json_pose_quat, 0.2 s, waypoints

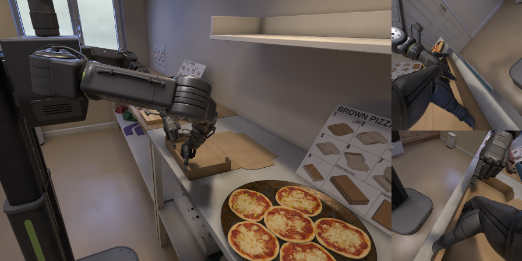R 421 -101 891, -26 -22 -94, 5 97 -24, 58, tips 26 -11 103, 9 83 105, 5 36 62, -9 34 56, -18 33 50. L 421 52 916, 9 -2 -100, 2 100 -2, 60, tips 12 11 103, 13 -87 104, 5 -37 62, -8 -34 55, -18 -33 50. Base. Camera 133 -840 1380, 38 83 -40, 91 -41 0
{"right": {"position": [0.421, -0.101, 0.891], "rotation": [0.130, -0.040, -0.984, 0.118], "gripper": 0.058, "thumb": [0.026, -0.011, 0.103], "index": [0.009, 0.083, 0.105], "middle": [0.005, 0.036, 0.062], "ring": [-0.009, 0.034, 0.056], "little": [-0.018, 0.033, 0.050]}, "left": {"position": [0.421, 0.052, 0.916], "rotation": [0.046, 0.007, 0.999, -0.010], "gripper": 0.060, "thumb": [0.012, 0.011, 0.103], "index": [0.013, -0.087, 0.104], "middle": [0.005, -0.037, 0.062], "ring": [-0.008, -0.034, 0.055], "little": [-0.018, -0.033, 0.050]}, "base": [0.000, 0.000, 0.000]}

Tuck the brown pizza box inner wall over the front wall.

{"right": {"position": [0.417, -0.101, 0.883], "rotation": [0.137, -0.017, -0.978, 0.159], "gripper": 0.056, "thumb": [-0.004, -0.011, 0.100], "index": [0.022, 0.079, 0.107]}, "left": {"position": [0.424, 0.054, 0.899], "rotation": [0.043, -0.001, 0.999, -0.004], "gripper": 0.046, "thumb": [0.011, -0.002, 0.106], "index": [0.012, -0.076, 0.106], "middle": [0.005, -0.037, 0.063], "ring": [-0.009, -0.034, 0.055], "little": [-0.018, -0.033, 0.049]}}
